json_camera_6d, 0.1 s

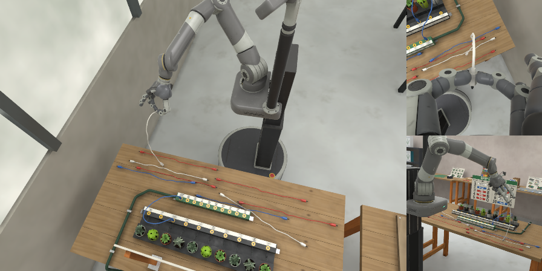R -245 -129 1392, -29 77 57, -72 -57 40, 5, tips 0 -17 158, 30 95 176, 0 12 160, -30 95 176. Base. Camera 1547, -9 -50 -86
{"arm": {"position": [-0.245, -0.129, 1.392], "rotation": [-0.634, 0.295, -0.714, -0.718, -0.568, 0.403], "gripper": 0.005, "thumb": [0.000, -0.017, 0.158], "index": [0.030, 0.095, 0.176], "middle": [0.000, 0.012, 0.160], "ring": [-0.030, 0.095, 0.176]}, "base": [0.000, 0.000, 0.000]}

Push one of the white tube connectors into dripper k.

{"arm": {"position": [-0.246, -0.131, 1.392], "rotation": [-0.639, 0.292, -0.711, -0.714, -0.569, 0.407], "gripper": 0.000, "thumb": [0.000, 0.000, 0.148], "index": [0.030, 0.095, 0.176], "middle": [0.000, -0.012, 0.143], "ring": [-0.030, 0.094, 0.176]}, "base": [0.000, 0.000, 0.000]}
